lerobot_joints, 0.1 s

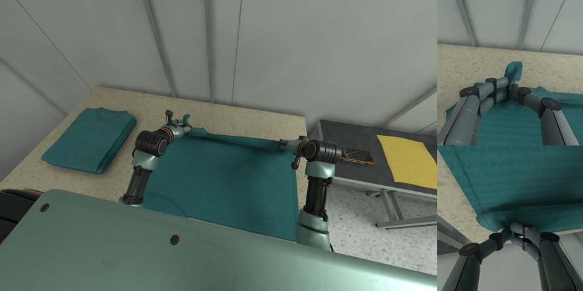R joints 2 0 116 8 -81 -89, 545 -206 67, 60 14 -79, -5 99 14, 0, tips 0 -8 143, 12 8 145, -12 8 145. L joints -11 11 128 8 -61 98, 529 258 119, 83 -4 -56, -2 -100 4, 1, tips 0 8 142, 12 -11 145, -12 -10 145. Torso joints 700. Base. Head 12 57. Camera 120 15 648, 53 11 -84, 20 -98 0
{"right_j1.pos": 2.2, "right_j2.pos": 0.4, "right_j3.pos": 116.1, "right_j4.pos": 8.3, "right_j5.pos": -81.2, "right_j6.pos": -88.6, "right_grip.pos": 0, "right_thumb_x.pos": 0.0, "right_thumb_y.pos": -7.5, "right_thumb_z.pos": 142.5, "right_index_x.pos": 11.5, "right_index_y.pos": 8.5, "right_index_z.pos": 144.8, "right_middle_x.pos": -11.5, "right_middle_y.pos": 8.0, "right_middle_z.pos": 144.5, "left_j1.pos": -10.8, "left_j2.pos": 11.4, "left_j3.pos": 128.3, "left_j4.pos": 7.7, "left_j5.pos": -60.8, "left_j6.pos": 98.1, "left_grip.pos": 1, "left_thumb_x.pos": 0.0, "left_thumb_y.pos": 7.7, "left_thumb_z.pos": 142.2, "left_index_x.pos": 11.5, "left_index_y.pos": -10.5, "left_index_z.pos": 145.3, "left_middle_x.pos": -11.5, "left_middle_y.pos": -10.3, "left_middle_z.pos": 144.5, "t1.pos": 700.2, "forward.pos": 0.0, "left.pos": 0.0, "turn_left.pos": 0.0, "pan.pos": 11.6, "tilt.pos": 57.3}

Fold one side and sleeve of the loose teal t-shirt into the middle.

{"right_j1.pos": -0.7, "right_j2.pos": 0.5, "right_j3.pos": 117.8, "right_j4.pos": 8.6, "right_j5.pos": -78.8, "right_j6.pos": -88.7, "right_grip.pos": 0, "right_thumb_x.pos": 0.0, "right_thumb_y.pos": 13.9, "right_thumb_z.pos": 129.6, "right_index_x.pos": 11.5, "right_index_y.pos": -10.3, "right_index_z.pos": 135.6, "right_middle_x.pos": -11.5, "right_middle_y.pos": -9.8, "right_middle_z.pos": 135.5, "left_j1.pos": -18.1, "left_j2.pos": 12.2, "left_j3.pos": 130.2, "left_j4.pos": 6.3, "left_j5.pos": -52.9, "left_j6.pos": 99.4, "left_grip.pos": 0, "left_thumb_x.pos": 0.0, "left_thumb_y.pos": -13.3, "left_thumb_z.pos": 129.9, "left_index_x.pos": 11.5, "left_index_y.pos": 9.2, "left_index_z.pos": 135.3, "left_middle_x.pos": -11.5, "left_middle_y.pos": 8.3, "left_middle_z.pos": 135.5, "t1.pos": 700.2, "forward.pos": 0.1, "left.pos": 0.0, "turn_left.pos": 0.0, "pan.pos": 11.6, "tilt.pos": 57.3}
